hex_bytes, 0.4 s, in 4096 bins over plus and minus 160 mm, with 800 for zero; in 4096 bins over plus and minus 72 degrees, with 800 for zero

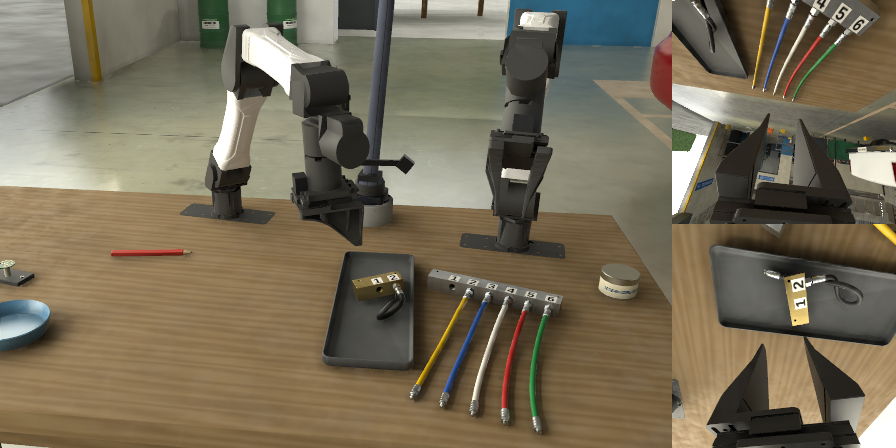R 33 462 1035, 6 100 0, 23 -1 -97, 50. L 263 385 952, -17 77 -61, 97 3 -23, 36. Camera 1420, 0 40 92, 100 -1 0

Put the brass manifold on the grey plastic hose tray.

7B57376EA7F08058005618007FF80080080080085A
